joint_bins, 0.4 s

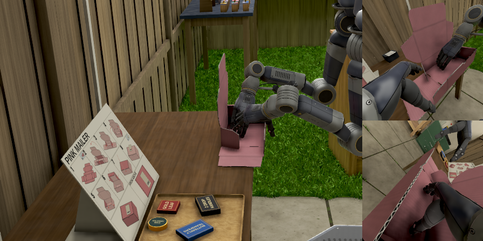R joints 7 21 -19 89 40 -83 -79, 487 -44 793, 31 2 -95, 0 100 2, 96, tips 15 -14 122, 21 108 123, 4 106 125, -12 107 121, -28 104 102. L joints 32 10 -7 112 52 -95 -25, 426 178 888, 2 -45 -89, -89 40 -22, 96, tips 15 12 123, 21 -106 124, 4 -106 125, -12 -107 122, -28 -104 102. Torso joints 544. Base. Camera 391 1927 1595, 16 -92 -36, -99 -14 -7

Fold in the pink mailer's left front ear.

128 128 128 128 128 128 128 242 128 129 129 129 127 129 128 128 128 128 128 128 128 128 128 123 108 127 130 105 156 166 255 128 128 128 128 128 128 128 128 128 128 128 128 128 128 128 128 128 128 128
